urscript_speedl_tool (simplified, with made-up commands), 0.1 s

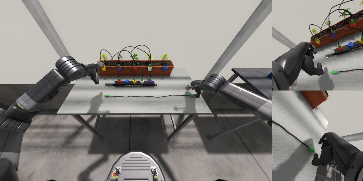R 413 495 416, 28 96 -1, 4 0 100, 25, tips 17 19 106, 17 74 107, 6 44 74, -10 40 66, -21 39 60. L -234 373 432, 9 97 20, 20 18 -96, 25, tips 17 -19 106, 17 -75 108, 7 -44 74, -10 -40 66, -22 -39 60. Base. Head 0 45. Camera 532, 0 75 66, 100 0 0

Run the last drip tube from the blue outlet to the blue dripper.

right: speedl(in_tool([0.000, 0.000, 0.000, 0.00, 0.00, 0.00]), a=5)
right: rq_move(186)
right: set_thumb([0.000, 0.000, 0.000])
right: set_index([0.000, 0.000, 0.000])
right: set_middle([0.000, 0.000, 0.000])
right: set_ring([0.000, 0.000, 0.000])
right: set_little([0.000, 0.000, 0.000])
left: speedl(in_tool([0.021, 0.053, 0.109, -0.19, -0.60, 0.32]), a=5)
left: rq_move(188)
left: set_thumb([0.000, 0.000, 0.000])
left: set_index([0.000, 0.000, 0.000])
left: set_middle([0.000, 0.000, 0.000])
left: set_ring([0.000, 0.000, 0.000])
left: set_little([0.000, 0.000, 0.000])
set_base([0.000, 0.000, 0.00])
set_head([0.00, 0.00])
